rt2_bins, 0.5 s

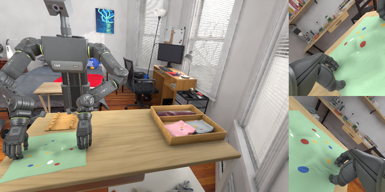R 646 -92 12, 1 0 -100, 100 0 1, 31, tips 13 19 104, 17 63 105, 3 64 105, -11 58 102, -23 60 92. L 630 137 13, 1 0 -100, -100 1 -1, 36, tips 13 -15 104, 17 -63 105, 4 -63 105, -11 -64 102, -23 -65 92. Base. Camera 1226 242 499, -89 27 -37, 25 96 8

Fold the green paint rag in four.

0 128 128 128 128 128 128 255 132 159 114 128 110 123 128 117 125 128 126 128 128 126 128 128 128 128 128 128 128 184 128 124 129 128 134 128 128 134 128 128 134 128 128 134 128 128 128 128
